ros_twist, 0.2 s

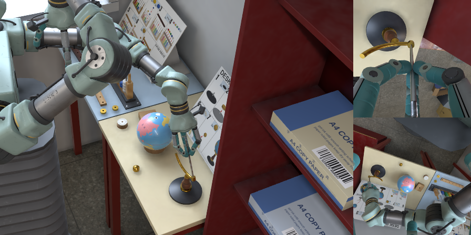R 252 6 611, 0 0 -100, 0 100 0, 142, tips 0 -82 147, 71 41 147, -71 41 147. L 612 -99 207, 14 -39 -91, 80 -49 33, 4, tips 0 10 147, 9 -4 146, -9 -4 147. Base. Camera 164 -1197 1533, 24 67 -70, 96 -28 7

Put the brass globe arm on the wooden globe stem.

right_twist: {linear: {x: 0.000, y: 0.000, z: 0.000}, angular: {x: 0.00, y: 0.00, z: 0.00}}
right_gripper: {position: 0.142}
right_thumb: {thumb_x: 0.000, thumb_y: 0.000, thumb_z: 0.000}
right_index: {index_x: 0.000, index_y: 0.000, index_z: 0.000}
right_middle: {middle_x: 0.000, middle_y: 0.000, middle_z: 0.000}
left_twist: {linear: {x: -0.002, y: -0.004, z: 0.002}, angular: {x: 0.00, y: 0.00, z: 0.00}}
left_gripper: {position: 0.011}
left_thumb: {thumb_x: 0.000, thumb_y: 0.018, thumb_z: 0.001}
left_index: {index_x: 0.016, index_y: -0.007, index_z: 0.001}
left_middle: {middle_x: -0.012, middle_y: -0.008, middle_z: 0.001}
cmd_vel: {linear: {x: 0.000, y: 0.000}, angular: {z: 0.00}}
